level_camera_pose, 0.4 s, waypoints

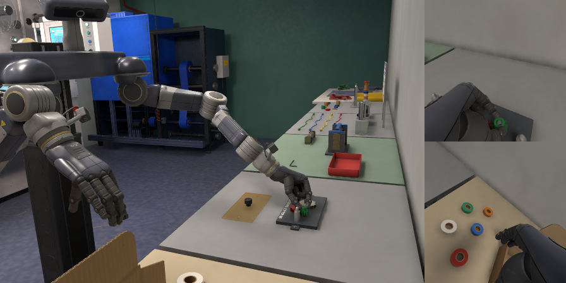R -233 272 635, 0 100 0, 92 0 -40, 96, tips 15 -12 123, 21 106 124, 4 106 125, -13 107 122, -28 104 102. L 257 449 1019, 19 82 -54, -95 1 -31, 6, tips 16 -31 124, 16 -60 126, 7 -45 62, -10 -42 56, -22 -42 51. Base. Camera 493, -1 23 97, 100 5 0
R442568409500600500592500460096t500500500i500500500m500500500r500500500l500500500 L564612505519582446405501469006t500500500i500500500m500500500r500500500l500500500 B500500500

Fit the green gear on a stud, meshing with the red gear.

L564614505519582447405502469000t500489497i501510496l501501501
